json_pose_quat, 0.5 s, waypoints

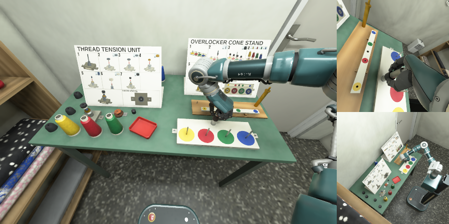R 484 -193 81, 0 -1 -100, -37 -93 0, 20, tips 16 30 124, 24 64 125, 7 65 125, -10 42 56, -22 42 51. Base. Head 3 49. Camera 133 1 494, 65 4 -76, 5 -100 0
{"arm": {"position": [0.484, -0.193, 0.081], "rotation": [0.002, 0.982, -0.188, 0.002], "gripper": 0.020, "thumb": [0.016, 0.030, 0.124], "index": [0.024, 0.064, 0.125], "middle": [0.007, 0.065, 0.125], "ring": [-0.010, 0.042, 0.056], "little": [-0.022, 0.042, 0.051]}, "base": [0.000, 0.000, 0.000], "head": [0.052, 0.853]}

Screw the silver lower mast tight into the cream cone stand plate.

{"arm": {"position": [0.482, -0.195, 0.082], "rotation": [-0.002, 0.992, -0.125, 0.002], "gripper": 0.023, "thumb": [0.016, 0.028, 0.125], "index": [0.025, 0.066, 0.125], "middle": [0.007, 0.067, 0.125], "ring": [-0.010, 0.043, 0.056]}}
